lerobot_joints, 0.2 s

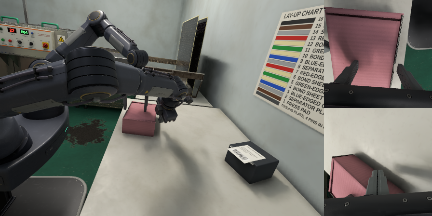R joints 4 65 41 63 -26 60 11, 589 48 51, -4 55 -83, 31 -79 -53, 0. L joints 7 38 37 97 -45 67 -50, 469 97 79, 3 0 -100, -99 16 -3, 82. Torso joints 345. Base. Camera 446 -640 392, 18 91 -37, 98 -14 14
{"right_j1.pos": 4.5, "right_j2.pos": 64.6, "right_j3.pos": 40.7, "right_j4.pos": 63.0, "right_j5.pos": -26.3, "right_j6.pos": 60.2, "right_j7.pos": 10.8, "right_grip.pos": 0, "left_j1.pos": 6.7, "left_j2.pos": 38.4, "left_j3.pos": 37.3, "left_j4.pos": 96.6, "left_j5.pos": -45.1, "left_j6.pos": 67.5, "left_j7.pos": -50.2, "left_grip.pos": 75, "t1.pos": 344.7, "forward.pos": 0.0, "left.pos": 0.0, "turn_left.pos": 0.0}

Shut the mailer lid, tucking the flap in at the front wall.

{"right_j1.pos": 6.3, "right_j2.pos": 61.6, "right_j3.pos": 41.8, "right_j4.pos": 60.7, "right_j5.pos": -24.8, "right_j6.pos": 65.5, "right_j7.pos": 8.5, "right_grip.pos": 5, "left_j1.pos": 8.1, "left_j2.pos": 36.1, "left_j3.pos": 38.7, "left_j4.pos": 93.1, "left_j5.pos": -40.5, "left_j6.pos": 70.9, "left_j7.pos": -52.1, "left_grip.pos": 38, "t1.pos": 344.3, "forward.pos": 0.0, "left.pos": -0.1, "turn_left.pos": 0.0}
